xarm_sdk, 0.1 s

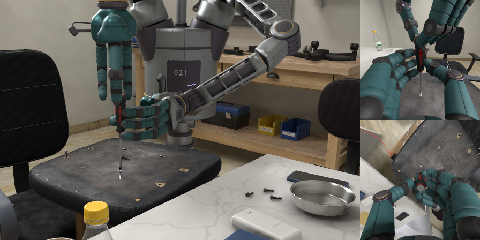R 839 -258 230, 1 1 -100, -100 -9 -1, 37, tips 0 -34 232, 37 31 234, 0 31 234, -37 31 235. L 827 -238 139, 74 -67 -1, -67 -74 0, 19, tips 0 26 232, 37 -27 235, 0 -22 234, -37 -16 234. Camera 2074 -178 461, -97 8 -25, 8 100 1
right.set_servo_cartesian([838.9, -257.9, 230.4, -179.5, 0.4, -84.6])
right.set_gripper_position(157)
right.move_thumb(0.0, -34.2, 232.2)
right.move_index(36.8, 30.9, 234.5)
right.move_middle(0.0, 31.3, 234.5)
right.move_ring(-36.8, 30.9, 234.5)
left.set_servo_cartesian([827.4, -238.3, 138.6, -169.4, -89.6, -52.5])
left.set_gripper_position(80)
left.move_thumb(0.0, 25.7, 231.6)
left.move_index(36.8, -26.7, 234.5)
left.move_middle(0.0, -21.5, 234.3)
left.move_ring(-36.8, -16.0, 234.5)

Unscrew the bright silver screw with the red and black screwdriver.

right.set_servo_cartesian([839.4, -257.7, 230.6, -179.7, 0.0, -84.1])
right.set_gripper_position(156)
right.move_thumb(0.0, -34.3, 232.2)
right.move_index(36.9, 30.7, 234.7)
right.move_middle(0.0, 31.6, 235.1)
right.move_ring(-36.9, 31.1, 234.6)
left.set_servo_cartesian([827.5, -238.5, 138.6, -168.0, -89.5, -53.9])
left.set_gripper_position(17)
left.move_thumb(0.0, 21.4, 230.4)
left.move_index(36.9, -23.3, 233.6)
left.move_middle(0.0, -18.0, 232.8)
left.move_ring(-36.9, -12.5, 233.0)
